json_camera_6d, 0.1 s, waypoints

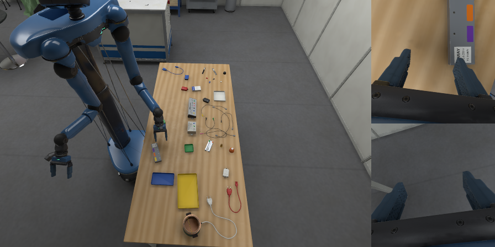R -762 318 1239, -7 99 12, -99 -8 9, 94. L -193 125 1595, 6 92 39, -99 9 -6, 72. Base. Camera 2206, -1 -60 -80
{"right": {"position": [-0.762, 0.318, 1.239], "rotation": [-0.098, 0.118, -0.988, -0.993, -0.079, 0.089], "gripper": 0.094}, "left": {"position": [-0.193, 0.125, 1.595], "rotation": [0.092, 0.389, -0.917, -0.994, 0.092, -0.060], "gripper": 0.072}, "base": [0.000, 0.000, 0.000]}

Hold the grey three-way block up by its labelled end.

{"right": {"position": [-0.762, 0.318, 1.239], "rotation": [-0.098, 0.118, -0.988, -0.993, -0.079, 0.090], "gripper": 0.094}, "left": {"position": [-0.210, 0.137, 1.589], "rotation": [0.074, 0.391, -0.917, -0.996, 0.075, -0.049], "gripper": 0.072}, "base": [0.000, 0.000, 0.000]}
